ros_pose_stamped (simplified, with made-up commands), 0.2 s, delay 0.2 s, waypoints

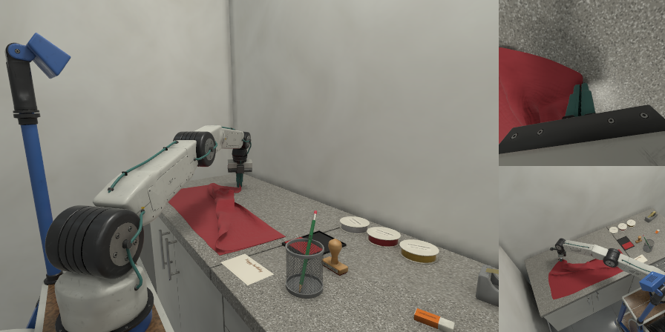R 872 583 27, 5 19 -98, 92 -39 -3, 2. Camera 222 -655 402, 49 85 -20, 86 -50 -3
pose: {position: {x: 0.8722, y: 0.5826, z: 0.0267}, orientation: {x: -0.830, y: -0.549, z: -0.072, w: 0.066}}
gripper: {position: 0.0019}

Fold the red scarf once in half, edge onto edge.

pose: {position: {x: 0.8637, y: 0.5856, z: 0.0587}, orientation: {x: -0.830, y: -0.549, z: -0.073, w: 0.064}}
gripper: {position: 0.0000}
